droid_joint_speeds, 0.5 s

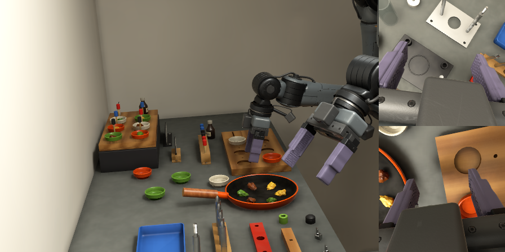R joints -10 4 -5 119 3 -95 10, 412 -240 68, 24 -3 -97, -12 -99 0, 73. L joints -2 1 16 137 5 -90 -2, 462 383 270, 67 22 -71, 31 -95 0, 94. Torso joints 480. Base. Camera 792 1320 673, -12 -95 -30, -99 15 -7

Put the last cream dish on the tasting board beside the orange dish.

[0.51, 0.01, -0.27, -0.53, 0.04, 0.02, 0.26, 0.22, 0.00, 0.00, 0.00, 0.00, 0.00, 0.00, 0.00, 0.00, 0.000, 0.000, 0.000, 0.000]
